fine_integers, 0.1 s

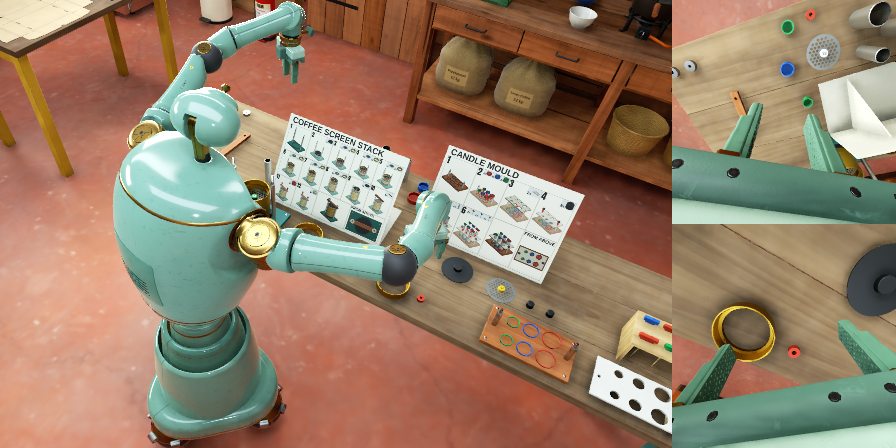R 510 -422 110, -1 -1 -100, 83 -55 0, 110. L 636 289 312, 0 1 -100, -24 -97 -1, 46. Base. Camera -400 -883 1290, 51 44 -74, 71 -70 7
50993,-42218,10980,27633,14858,-127,11000,63599,28925,31194,-31078,3771,-48,4573,0,0,0

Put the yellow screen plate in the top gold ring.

51041,-42249,10930,27643,14864,-130,11000,63652,28864,31182,-31069,3769,-38,4573,1331,-1781,-677
